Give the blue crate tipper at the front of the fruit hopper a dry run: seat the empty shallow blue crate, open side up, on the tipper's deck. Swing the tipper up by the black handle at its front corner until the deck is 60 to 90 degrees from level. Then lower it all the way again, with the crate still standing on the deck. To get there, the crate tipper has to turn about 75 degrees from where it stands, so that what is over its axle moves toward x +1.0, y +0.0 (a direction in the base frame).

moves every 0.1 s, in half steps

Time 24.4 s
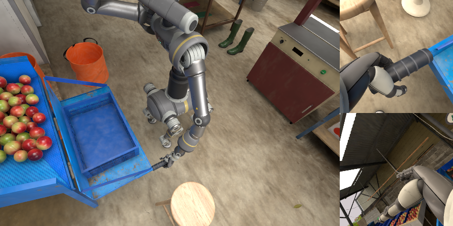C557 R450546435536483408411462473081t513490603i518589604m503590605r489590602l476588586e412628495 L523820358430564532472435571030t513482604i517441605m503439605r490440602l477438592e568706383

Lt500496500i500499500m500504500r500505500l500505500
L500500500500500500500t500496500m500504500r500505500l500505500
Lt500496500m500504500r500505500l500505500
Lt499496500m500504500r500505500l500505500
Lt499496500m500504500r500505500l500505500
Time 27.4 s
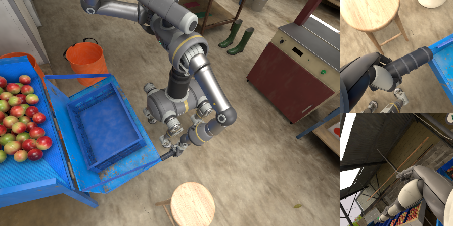C557 R450545434536483408412462473081t513490603i518589604m503590605r489590602l476588586e412628495 L537785367444572541457432560000t514462601i518444604m503459602r490456600l475448591e588671367

L525376501507500481500e484378453
L522376498510500480500e474376457
Re500502504 L519374497510500480500e471376469
L516372493507500481500e469376481
L510366491508498480500e459352488
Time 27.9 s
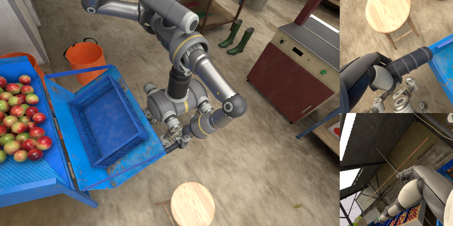C557 R450545434536483408412462473081t513490603i518589604m503590605r489590602l476588586e412628496 L541756370456575549446434553000t514462601i518444604m503459602r490456600l475449591e583641359

L507362488508498480500e449346499
L502366484508500480500e448354512
L498370482508500480500
L494372478505500481500
L491374475505500481500
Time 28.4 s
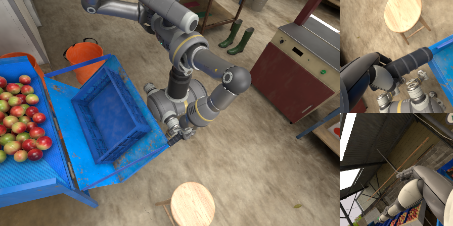C557 R450545435536483408411462473081t513490603i518589604m503590605r489590602l476588586e412628496 L541726370469577556435440546000t515462601i518443604m503459602r490456600l475449591e572609362

L485374473508500480500
L481374471507498481500
L476374467507498481500
L473374466505500481500
L467376463505500481500e490466531
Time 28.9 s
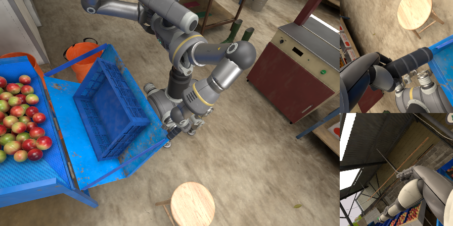C557 R450546435536483408411462473081t513490603i518589604m503590605r489590602l476588586e412628496 L535697367482575564425447540000t515462601i518443604m503459603r490456600l476449591e570591373

L464378460505500481500e500488517
L459380458505500481500e499498504
L455380456505498481500e489502496
L450382452505498483500e475502488
L448386452505500483500e451490489
